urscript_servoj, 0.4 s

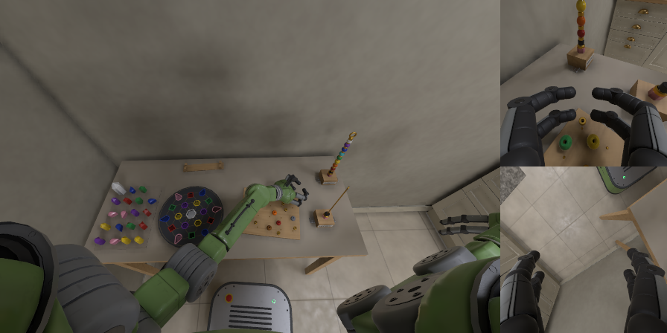R joints 63 5 77 28 125 141 3, 300 -634 220, 0 0 -100, 51 86 0, 126, tips 18 -74 147, 18 74 147, -18 74 147, -18 -74 147. L joints -30 -12 52 40 57 -40 43, 530 -187 67, 43 -73 -53, -86 -51 0, 20, tips 18 18 130, 18 -18 131, -18 -18 131, -18 18 131. Torso joints 772. Base. Camera 105 2 809, 58 4 -81, 6 -100 0
servoj([1.1047, 0.0903, 1.3416, 0.4833, 2.1804, 2.4688, 0.0439]) # right
rq_move(0) # right
set_thumb([0.018, -0.074, 0.147]) # right
set_index([0.018, 0.074, 0.147]) # right
set_middle([-0.018, 0.074, 0.147]) # right
set_ring([-0.018, -0.074, 0.147]) # right
servoj([-0.5305, -0.2165, 0.9154, 0.6985, 0.9914, -0.6989, 0.7544]) # left
rq_move(214) # left
set_thumb([0.018, 0.018, 0.130]) # left
set_index([0.018, -0.018, 0.131]) # left
set_middle([-0.018, -0.018, 0.131]) # left
set_ring([-0.018, 0.018, 0.131]) # left
set_torso([0.772])
set_base([0.000, 0.000, 0.0000])

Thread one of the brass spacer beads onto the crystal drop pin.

servoj([1.1050, 0.0873, 1.3359, 0.4894, 2.1850, 2.4623, 0.0485]) # right
servoj([-0.5314, -0.1337, 0.7786, 0.6556, 1.0752, -0.6179, 0.6094]) # left
set_ring([-0.018, 0.019, 0.130]) # left
set_torso([0.775])
